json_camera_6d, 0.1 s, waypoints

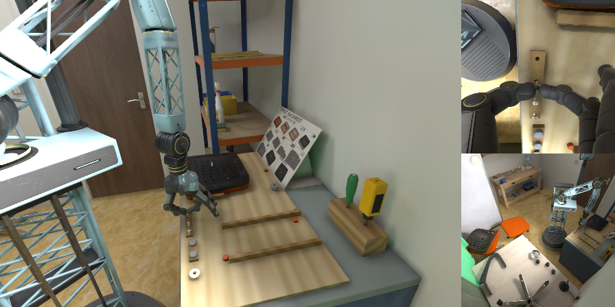R -155 216 842, 9 90 43, 98 -17 13, 3, tips 0 -15 159, 30 100 175, 0 10 160, -30 98 175. Base. Camera 588, -5 -90 -43
{"arm": {"position": [-0.155, 0.216, 0.842], "rotation": [-0.189, -0.408, 0.893, 0.977, -0.166, 0.131], "gripper": 0.003, "thumb": [0.000, -0.015, 0.159], "index": [0.030, 0.100, 0.175], "middle": [0.000, 0.010, 0.160], "ring": [-0.030, 0.098, 0.175]}, "base": [0.000, 0.000, 0.000]}

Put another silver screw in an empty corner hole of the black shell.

{"arm": {"position": [-0.152, 0.208, 0.843], "rotation": [-0.183, -0.409, 0.894, 0.979, -0.163, 0.125], "gripper": 0.000, "thumb": [0.000, -0.010, 0.155], "index": [0.030, 0.098, 0.175], "middle": [0.000, 0.002, 0.155], "ring": [-0.030, 0.098, 0.175]}, "base": [0.001, 0.000, 0.000]}
